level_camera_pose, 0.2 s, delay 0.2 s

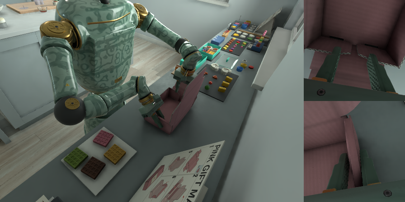R 94 573 479, 57 73 -38, -58 2 -81, 19. L 202 532 668, -1 100 -1, -82 0 58, 44. Base. Camera 1389, 5 67 74, 100 -8 0
R523643370557573462442502419019 L551633417499600499418500558044 B500500500

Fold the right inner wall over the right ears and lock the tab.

R523644369556573461442500419000 L551631417499600500418499558046
